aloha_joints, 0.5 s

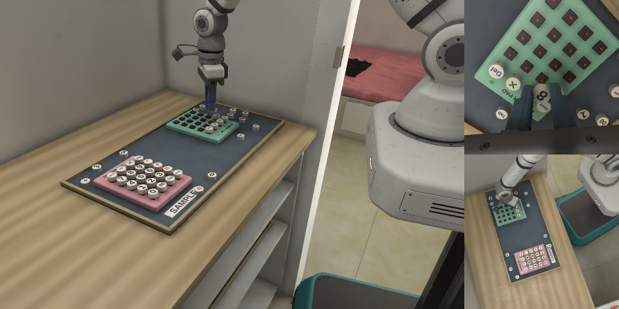R joints 15 45 101 1 35 131, 587 -128 83, -1 0 -100, 55 -84 -1, 19. Torso joints 540. Base. Camera 278 765 482, 22 -83 -51, -96 -28 4
[0.258, 0.778, 1.767, 0.015, 0.610, 2.289, 0.17, 0.540, 0.000, 0.000, 0.000]

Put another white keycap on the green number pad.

[0.256, 0.822, 1.763, 0.013, 0.568, 2.291, 0.00, 0.540, 0.000, 0.000, 0.000]
